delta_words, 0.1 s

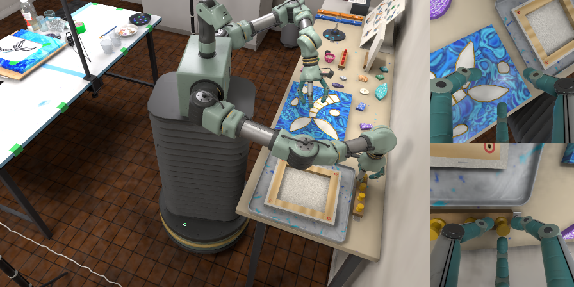R 582 1030 794, 12 98 12, 74 -17 65, 30, tips 0 -23 147, 20 12 147, -20 12 147. L 401 885 1061, 16 89 -44, -37 -36 -86, 70, tips 0 43 147, 37 -22 147, -37 -22 147. Base. Camera 1074, 0 73 68, 100 0 0

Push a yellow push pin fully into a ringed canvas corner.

R right 1 down 10 away 1 tipaway 0 open 1t500500500i500500500m500500500 L right 0 tipaway 0 open 1t500501500i500500500m500500500 B500500500
